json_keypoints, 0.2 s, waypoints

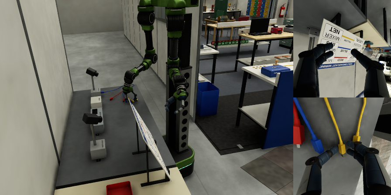R 324 -74 21, -30 11 -95, -94 17 31, 19, tips 0 -18 145, 12 18 147, -12 18 147. L 346 589 230, 76 31 -57, -37 93 0, 44, tips 0 31 145, 12 -30 146, -12 -30 147. Base. Camera 1042 1612 899, -41 -81 -42, -88 47 -3
{"right": {"points": [359.2, -86.9, 135.3, 342.1, -77.2, 15.3, 305.2, -70.7, 27.5], "thumb": [0.0, -18.2, 144.6], "index": [11.5, 18.3, 146.6], "middle": [-11.5, 18.2, 146.6]}, "left": {"points": [254.6, 552.0, 298.6, 334.0, 618.4, 230.1, 357.8, 559.1, 230.0], "thumb": [0.0, 31.1, 145.5], "index": [11.5, -30.3, 146.2], "middle": [-11.5, -29.6, 146.6]}, "base": [0.0, 0.0, 0.000]}

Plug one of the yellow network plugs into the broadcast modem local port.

{"right": {"points": [359.4, -87.0, 134.4, 338.9, -76.8, 15.4, 308.4, -71.4, 25.6], "thumb": [0.0, -16.2, 145.4], "index": [11.5, 13.3, 146.6], "middle": [-11.5, 13.3, 146.6]}, "left": {"points": [254.7, 551.9, 298.4, 334.2, 618.4, 230.0, 358.1, 559.0, 229.9], "thumb": [0.0, 31.1, 145.4], "index": [11.5, -30.4, 146.1], "middle": [-11.5, -29.7, 146.5]}}
